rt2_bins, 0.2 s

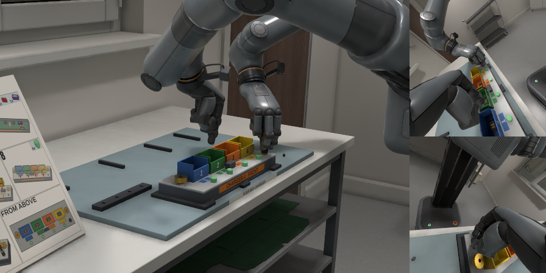R 437 -87 71, -1 0 -100, -72 69 1, 6, tips 17 36 122, 24 57 123, 6 59 124, -13 40 64. L 477 118 121, 0 0 -100, -9 100 0, 0, tips 24 -44 81, 23 -47 124, 6 -44 75, -13 -40 67. Base. Camera -139 1297 476, 45 -85 -26, -88 -48 4

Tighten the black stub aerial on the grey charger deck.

0 128 128 128 127 128 85 255 128 131 126 128 126 127 128 126 126 128 128 126 128 128 128 128 128 128 255 128 128 128 128 128 128 128 128 128 128 128 128 128 128 128
